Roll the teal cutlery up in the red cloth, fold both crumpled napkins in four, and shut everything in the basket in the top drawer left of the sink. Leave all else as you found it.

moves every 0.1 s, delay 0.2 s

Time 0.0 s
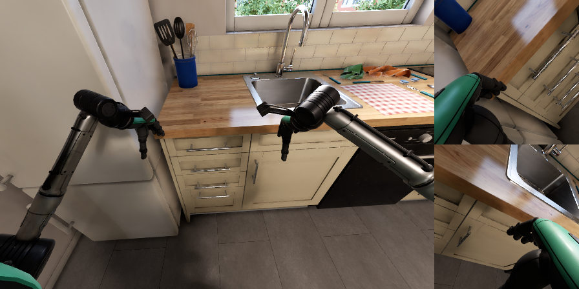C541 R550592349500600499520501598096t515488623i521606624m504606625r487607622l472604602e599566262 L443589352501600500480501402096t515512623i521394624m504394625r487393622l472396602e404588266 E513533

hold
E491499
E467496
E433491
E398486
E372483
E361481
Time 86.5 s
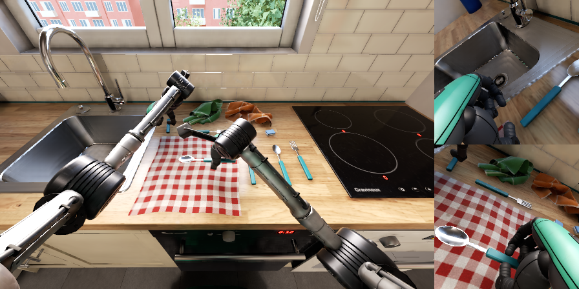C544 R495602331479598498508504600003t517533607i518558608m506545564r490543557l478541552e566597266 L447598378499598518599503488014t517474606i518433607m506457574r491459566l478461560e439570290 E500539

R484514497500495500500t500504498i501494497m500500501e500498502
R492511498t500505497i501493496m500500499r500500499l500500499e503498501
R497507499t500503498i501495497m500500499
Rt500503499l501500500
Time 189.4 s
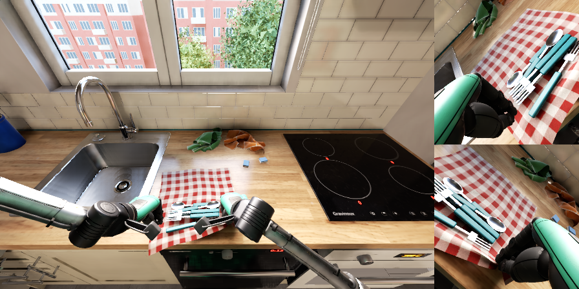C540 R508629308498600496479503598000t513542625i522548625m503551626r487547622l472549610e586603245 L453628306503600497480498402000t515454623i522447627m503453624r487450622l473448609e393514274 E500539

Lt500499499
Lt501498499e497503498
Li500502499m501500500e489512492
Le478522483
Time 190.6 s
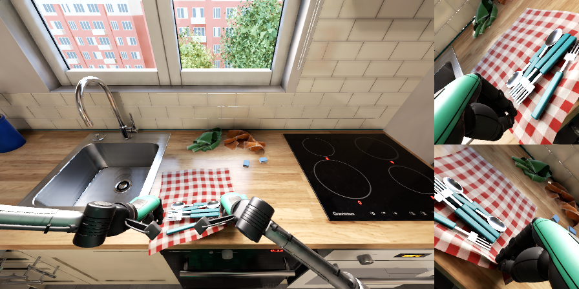C540 R508629308498600496479503598000t513542625i522548625m503551626r487547622l472549610e586603245 L453628307503600497480498402000t514456623i522448626m503450625r487449622l473448609e380531261 E500539

Lm501501500
hold
hold
L500500499501500500500t501502500i500498501m500498500r500497500l499497500
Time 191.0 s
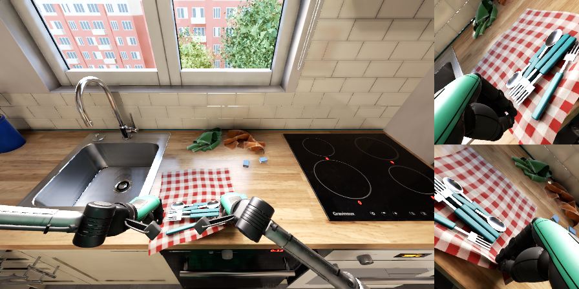C540 R508629308498600496479503598000t513542625i522548625m503551626r487547622l472549610e586603245 L453628306503600497480498402000t514456623i522448626m503450625r487449622l473448609e380530261 E500539

L499500497502502500500t500514502i502488502m499490501r500489500l497487501
L498500494504505499500t500525501i501478501m499479501r500477501l499481501e494501489
L496500491506507498500t500525501i500480500m500476501r500477500l500482500e491499483
L494501489508509497500i499485498m501484499l501489500e489502476
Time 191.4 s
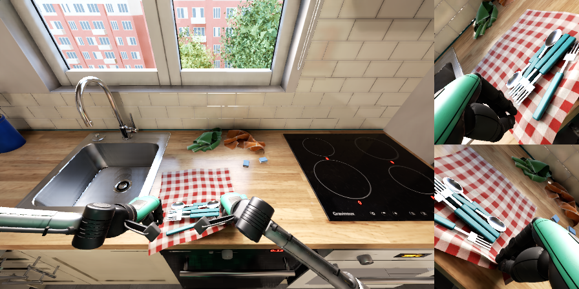C540 R508629308498600496479503598000t513542625i522548625m503551626r487547622l472549610e586603245 L453628306503600499479499402000t515460623i523444627m504447626r487446622l471443610e380531260 E500539

L494502487509510496500i498492498l501491499e486510465
L494501487509510496500t500502500
Re500501501 L495501487509510497500i499499499e489514459
Re501500501 L495501488509510497500t500499500e495500475
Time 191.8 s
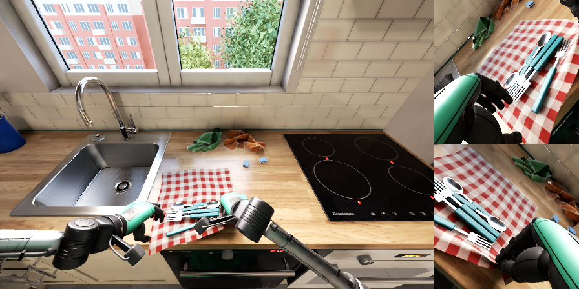C540 R508629308498600496479503598000t513542625i522548625m503551626r487547622l472549610e586603245 L451629302507599508467510406045t515484624i522423627m504424626r487423622l472424610e376533250 E500539

L495501488509510496500i500501499
L493502487508511496500i500501500
L493502486508511497500
L493504486509511497500
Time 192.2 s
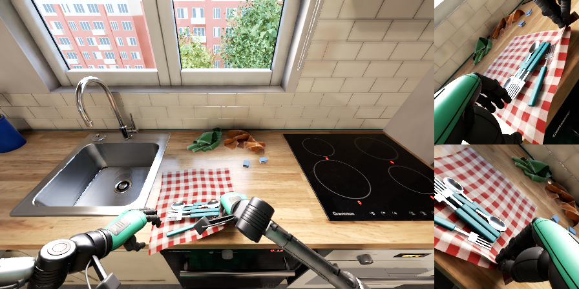C540 R508629309498600496479503598000t513542625i522548625m503551626r487547622l472549610e586603245 L450629298514597520455524414046t515484624i521423625m504424625r487423622l472421609e373534239 E500539

L494505488509511495500
L495506489508511494500
L496508491508510493500
L497510492508510492500
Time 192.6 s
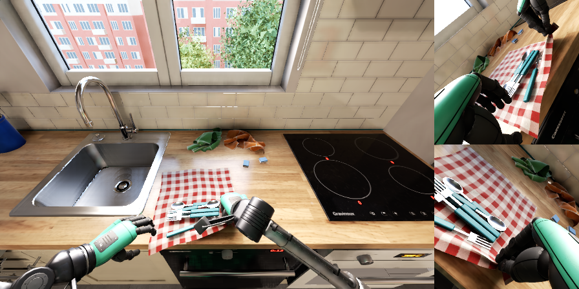C540 R508629309498600496479503598000t513542625i522548625m503551626r487547622l472549610e586603245 L447630293523593529445537425045t515483624i521423626m504423625r487423622l472421609e372531236 E500539

L498511493507510492500
L498510494506509493500
L499507496504506495500
L499504497503504497500
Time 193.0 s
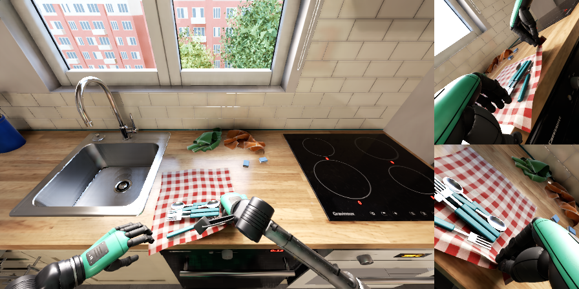C540 R508629308498600496479503598000t513542625i522548625m503551626r487547622l472549610e586603245 L446634290536586535439550438045t515483624i521423626m504423625r487423622l472421609e372536234 E500539

L499503498502503498500
Re500500500 L497503498502503498500e500502506
L497503498502503498500e502499512
Re500502501 L500504497502503498500e502501516
